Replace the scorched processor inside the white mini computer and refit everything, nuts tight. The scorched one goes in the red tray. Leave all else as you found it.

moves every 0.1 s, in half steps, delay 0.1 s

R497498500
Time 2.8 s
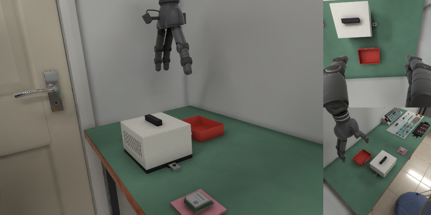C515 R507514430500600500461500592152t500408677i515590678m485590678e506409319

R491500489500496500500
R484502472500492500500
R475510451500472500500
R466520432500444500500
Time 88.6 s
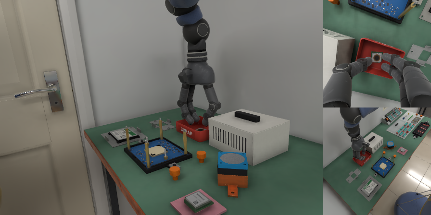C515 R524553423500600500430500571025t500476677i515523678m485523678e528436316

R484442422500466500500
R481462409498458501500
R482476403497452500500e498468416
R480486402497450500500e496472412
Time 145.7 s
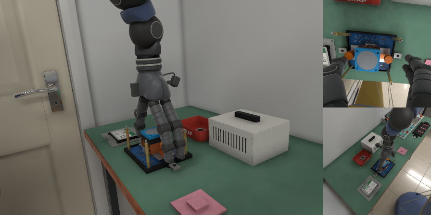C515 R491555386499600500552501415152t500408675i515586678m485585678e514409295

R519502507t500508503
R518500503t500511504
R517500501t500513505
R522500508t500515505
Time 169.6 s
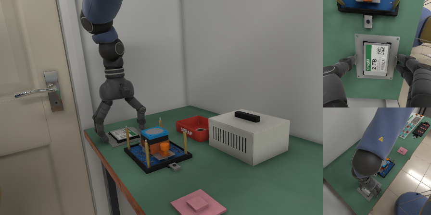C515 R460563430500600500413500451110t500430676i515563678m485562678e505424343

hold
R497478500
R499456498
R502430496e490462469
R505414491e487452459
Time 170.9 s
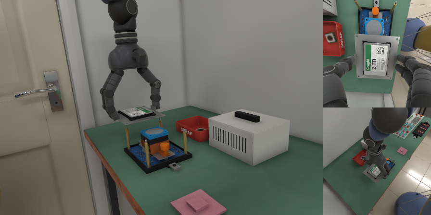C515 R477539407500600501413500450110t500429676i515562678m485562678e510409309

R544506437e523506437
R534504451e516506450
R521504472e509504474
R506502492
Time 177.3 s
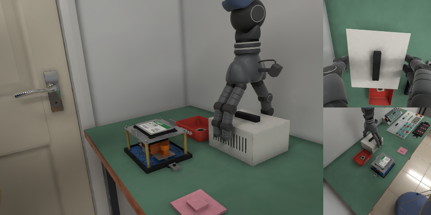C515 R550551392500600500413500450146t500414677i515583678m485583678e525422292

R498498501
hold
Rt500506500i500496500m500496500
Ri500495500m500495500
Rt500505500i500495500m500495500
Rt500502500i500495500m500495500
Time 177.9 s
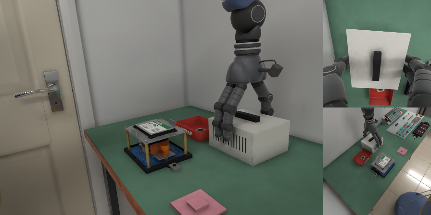C515 R550551392500600500413500450135t500420677i515578678m485578678e525422292

Rt500502500i500495500m500495500
Rt500502500i500495500m500495500
Rt500503500i500495500m500495500
Rt500503500i500495500m500495500
Rt500506501i500495501m500495501
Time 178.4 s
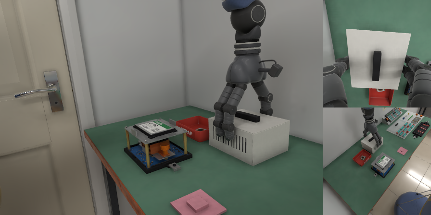C515 R550551392500600500413500450128t500422677i515573678m485573678e525422292

Rt500524503i500483502m500483502
Rt500541501i500470501m500470501
Rt500545500i500465501m500466501
Rt500546498i500463500m500463500
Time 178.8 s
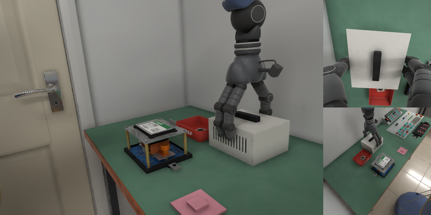C515 R550551392500600500413500450123t500426677i515572678m485571678e525422292

R498498501
hold
Ri500462500
hold
R497494500
R497478500
R496454501
R491428502
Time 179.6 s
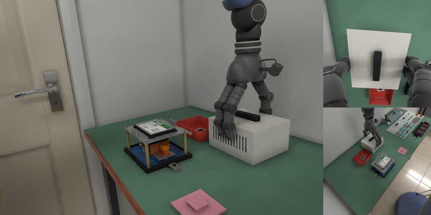C515 R550550392500600500413500450123t500426677i515572678m485572678e525421291

R481412503e470458492
R457418502e467458489
R430434501e471464488
R415456501e480474488
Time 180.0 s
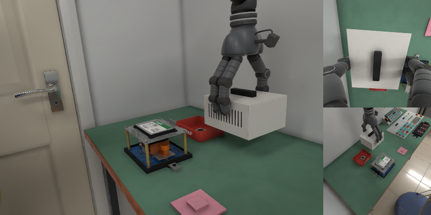C515 R546533392500600500413500451123t500426677i515572678m485572678e518412288

R408472502e487482490
R402486501e489488493
R399492501e492490496
R402496501e494494500
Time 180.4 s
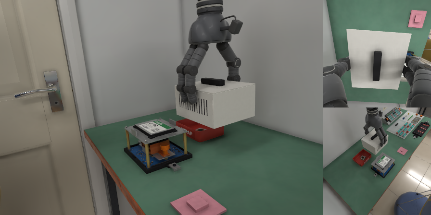C515 R526527392501600500413501451123t500426677i515572678m485572678e514406285

R400496503e495494504
R399498501e495496507
R402498501e495496509
R415502501e497500513
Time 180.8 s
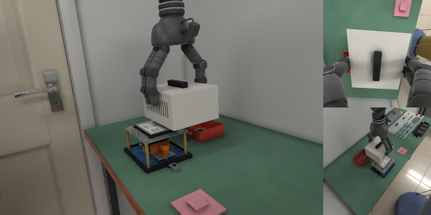C515 R504526392501600500413501451123t500426677i515572678m485572678e511404286

R432506502e500502513
R461508504e505506509
R486506502e507508502
hold
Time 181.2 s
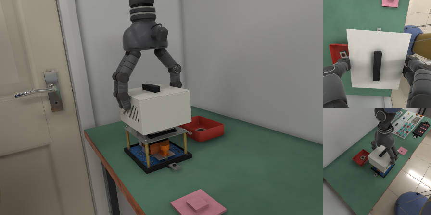C515 R490528392501600500413501451123t500426677i515572678m485572678e510403289

hold
hold
hold
R497498503
R497502503
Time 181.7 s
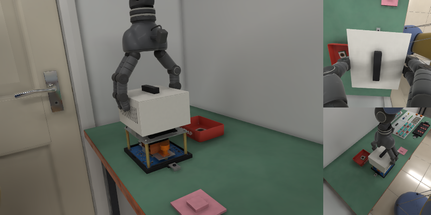C515 R489528392500600500413500451123t500426677i515572678m485572678e511404289

R498512501
R497522500
R497530500
R497534503
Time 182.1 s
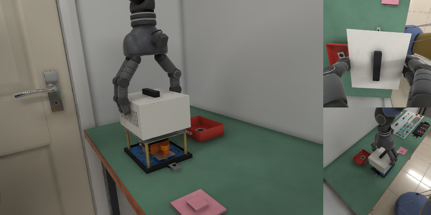C515 R490532392500600500413500451123t500426677i515572678m485572678e512405290

R497542503e518522516
R497550500e520524517
R497546500e520526517
R498538501e516524513
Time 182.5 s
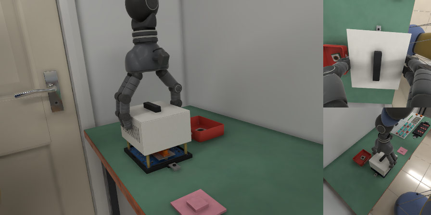C515 R489542392500600500413500451123t500426677i515572678m485572678e516410294

R497526500
R497518500
R497514500
R496514501
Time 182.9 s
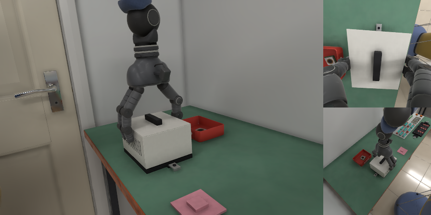C515 R490549392500600500413500451123t500426677i515572678m485572678e518414297

R498522501
R497526503
R496528501
R496526501
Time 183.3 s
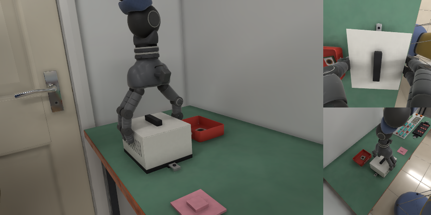C515 R490549392500600500413500451123t500426676i515572678m485572678e519415297

R496518501
R496508501
R496500501
R496494501
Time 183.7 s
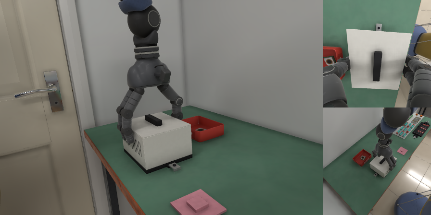C515 R490549392500600500413499451123t500426676i515572678m485572678e519415297

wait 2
R497496503t500534501i500472501m500472501
R497498503t500512501i500491501m500491501
Rt500499500i500501500m500501500
Rt500498500i500502500m500502500
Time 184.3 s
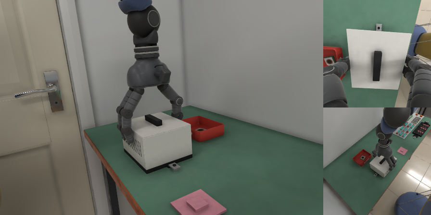C515 R490549392500600500413500451125t500425676i515573678m485573678e519414297

Rt500497500i500503500m500503500
R497494500t500497500i500503500m500503500
R499484496t500489500i500511500m500511500
R503468487t500486500i500515500m500515500e491482474
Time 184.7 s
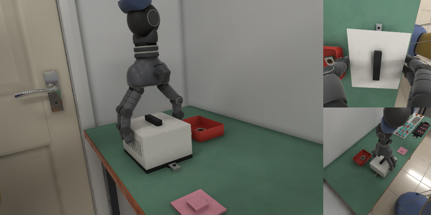C515 R490548392500600500413500450133t500421676i515577678m485577678e519414297

R509446474e484470453
R513426463e480464433
R517414455e476464421
R517414455t500500501e474466422
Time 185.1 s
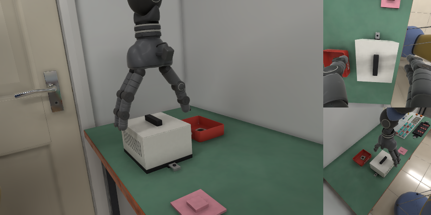C515 R492535385500600500413500450152t500408676i515591678m485591678e515408286

R515424459e475470432
R511440467e478476448
R507464481
R500488494
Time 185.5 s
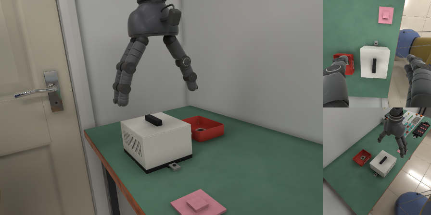C515 R496520376500600501413500451152t500408677i515591678m485591678e509401271

R498498501
hold
hold
hold
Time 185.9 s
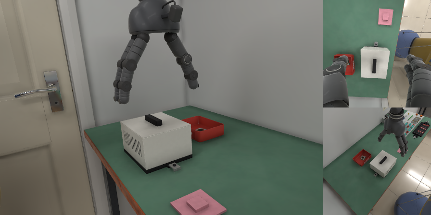C515 R496520376500600500413500451152t500408677i515591678m485591678e509400270

hold
hold
hold
hold
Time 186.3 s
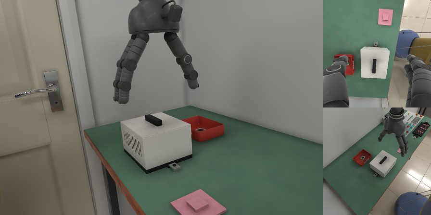C515 R496520376500600500413500451152t500408677i515591678m485591678e508400270

hold
hold
hold
hold
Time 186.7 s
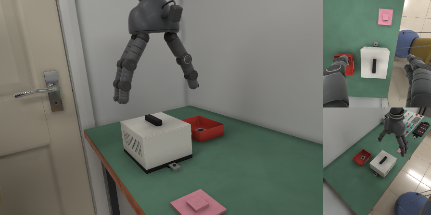C515 R496520376500600500413500451152t500408677i515591678m485591678e509400270

done
